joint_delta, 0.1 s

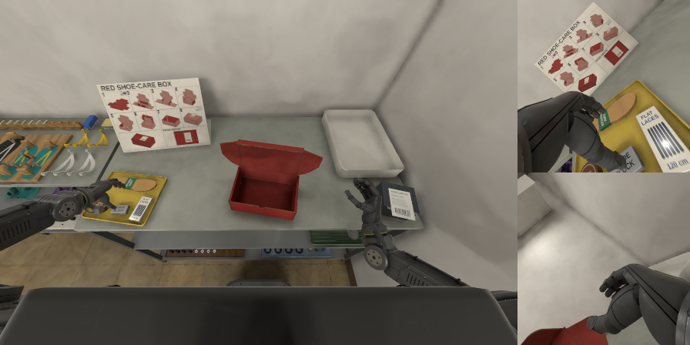R joints -20 56 -31 101 64 58 64, 405 -290 214, 67 71 22, 67 -70 22, 40, tips 12 13 105, 17 66 105, 3 66 105, -11 66 102, -23 67 92. L joints 12 81 -52 84 77 -6 7, 437 519 89, 11 0 -99, -99 1 -11, 69, tips 12 1 105, 18 -80 105, 3 -80 105, -11 -81 102, -23 -81 89. Torso joints 855. Base. Head 0 56. Camera 123 1 713, 56 0 -83, 0 -100 0

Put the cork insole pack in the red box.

R500500500500500500500501t500500500i500500500m500500500r500500500l500500500 L517497483474639499365501t500500500i500500500m500501500r500500500l500500500 B500500500 E501500
